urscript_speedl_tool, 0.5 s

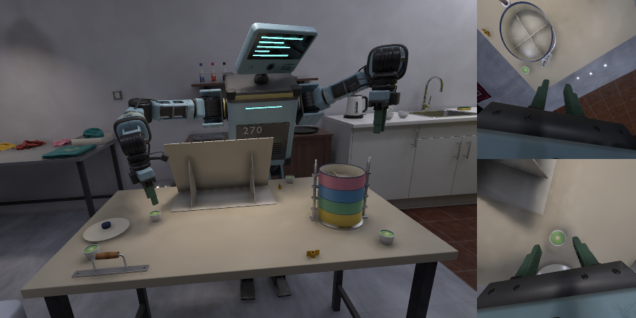R -331 375 821, 12 99 8, 56 0 -83, 62. L 448 160 803, 0 100 -1, 69 1 72, 30. Base. Camera 1287, -1 29 96, 100 5 0

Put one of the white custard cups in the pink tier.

speedl(in_tool([-0.016, 0.003, 0.092, 0.00, 0.00, 0.00]), a=5) # right
rq_move(112) # right
speedl(in_tool([0.000, 0.000, 0.000, 0.00, 0.00, 0.00]), a=5) # left
rq_move(186) # left
set_base([0.000, 0.000, 0.000])
